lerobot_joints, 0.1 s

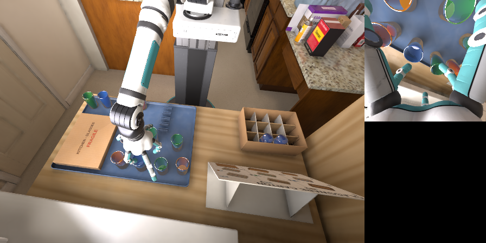R joints 11 65 59 0 56 -82, 741 -131 934, -1 1 -100, 32 95 0, 158, tips 0 -118 127, 111 -36 129, 25 35 147, -69 95 129, -41 -13 147. Torso joints 806. Base. Camera 986 47 1552, -56 -6 -83, -14 99 2
{"j1.pos": 11.1, "j2.pos": 65.5, "j3.pos": 59.1, "j4.pos": 0.3, "j5.pos": 55.7, "j6.pos": -82.5, "grip.pos": 100, "thumb_x.pos": 0.0, "thumb_y.pos": -118.4, "thumb_z.pos": 126.9, "index_x.pos": 111.5, "index_y.pos": -36.0, "index_z.pos": 129.5, "middle_x.pos": 25.3, "middle_y.pos": 34.6, "middle_z.pos": 147.0, "ring_x.pos": -69.0, "ring_y.pos": 94.6, "ring_z.pos": 129.4, "little_x.pos": -40.9, "little_y.pos": -12.9, "little_z.pos": 146.7, "t1.pos": 805.8, "forward.pos": 0.0, "left.pos": 0.0, "turn_left.pos": 0.0}

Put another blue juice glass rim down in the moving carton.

{"j1.pos": 13.2, "j2.pos": 68.3, "j3.pos": 53.6, "j4.pos": -0.1, "j5.pos": 58.1, "j6.pos": -95.1, "grip.pos": 100, "thumb_x.pos": 0.0, "thumb_y.pos": -118.5, "thumb_z.pos": 126.8, "index_x.pos": 111.4, "index_y.pos": -36.0, "index_z.pos": 129.5, "middle_x.pos": 25.7, "middle_y.pos": 35.0, "middle_z.pos": 147.2, "ring_x.pos": -69.4, "ring_y.pos": 95.1, "ring_z.pos": 128.8, "little_x.pos": -41.0, "little_y.pos": -12.9, "little_z.pos": 146.6, "t1.pos": 805.8, "forward.pos": 0.0, "left.pos": 0.0, "turn_left.pos": 0.0}
